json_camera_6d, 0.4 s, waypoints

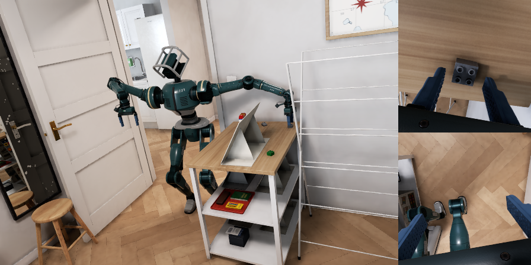R -484 -57 2042, 17 93 33, -94 5 33, 110. L 661 -73 2111, 17 93 32, 53 -36 76, 52. Base. Camera 1531, -17 -93 -33
{"right": {"position": [-0.484, -0.057, 2.042], "rotation": [-0.293, 0.362, -0.885, -0.941, 0.052, 0.333], "gripper": 0.110}, "left": {"position": [0.661, -0.073, 2.111], "rotation": [-0.828, -0.042, 0.560, 0.535, -0.362, 0.764], "gripper": 0.052}, "base": [0.000, 0.000, 0.000]}

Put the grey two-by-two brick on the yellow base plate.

{"right": {"position": [-0.484, -0.058, 2.041], "rotation": [-0.293, 0.362, -0.885, -0.941, 0.052, 0.333], "gripper": 0.110}, "left": {"position": [0.662, -0.056, 2.118], "rotation": [-0.827, -0.042, 0.560, 0.535, -0.362, 0.763], "gripper": 0.052}, "base": [0.000, 0.000, 0.000]}
